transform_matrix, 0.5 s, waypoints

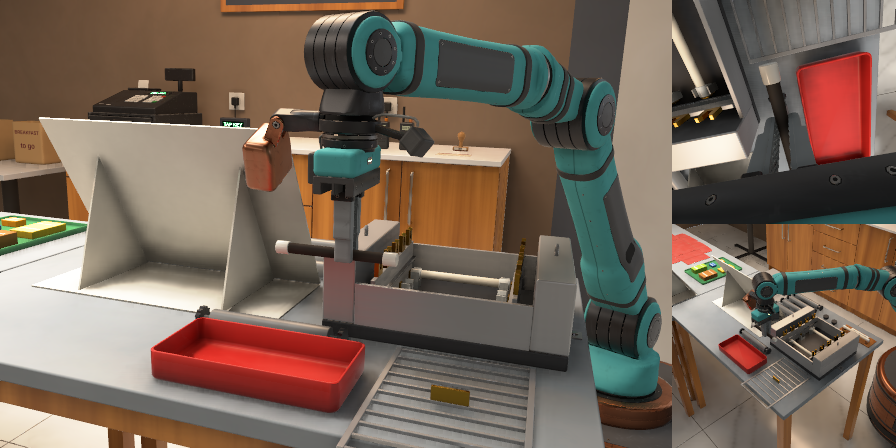R 968 30 115, 0 0 -100, 87 49 0, 12. Camera 1440 533 296, -65 -73 -21, -75 67 3
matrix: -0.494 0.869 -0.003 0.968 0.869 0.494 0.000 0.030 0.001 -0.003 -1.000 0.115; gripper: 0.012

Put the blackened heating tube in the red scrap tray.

matrix: -0.494 0.870 0.000 1.056 0.870 0.494 0.000 0.025 0.000 0.000 -1.000 0.057; gripper: 0.008
